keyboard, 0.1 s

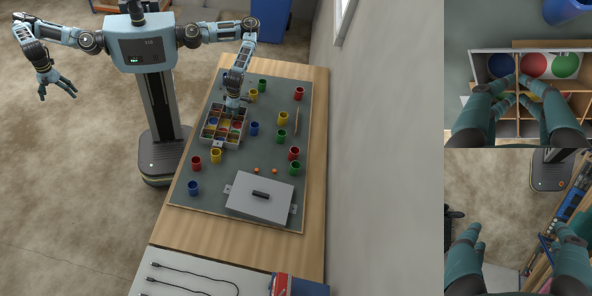R -706 903 980, 0 100 0, 99 0 13, 112, tips 19 -66 131, 19 66 131, -19 66 131, -19 -66 131. L 61 1082 1032, 0 100 0, -24 0 -97, 0, tips 19 7 132, 19 -9 132, -19 -8 131, -19 8 131. Base. Camera 1135, 1 80 61, 100 -1 0

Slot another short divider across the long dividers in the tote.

L> z8 thumb 0 4 0 index 0 -4 0 middle 0 -4 0 ring 0 4 0
